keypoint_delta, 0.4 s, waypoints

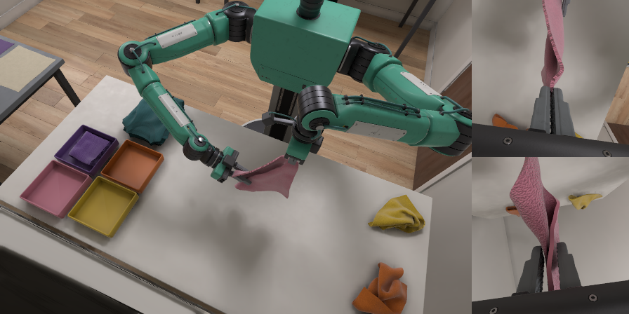R 79 861 415, 86 38 -35, 38 -1 93, 17. L 180 647 373, -1 100 0, 40 0 91, 3. Base. Camera 1049, 3 86 50, 100 -4 0

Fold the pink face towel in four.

R498499501502502504498502495 L500500500502500504498500496
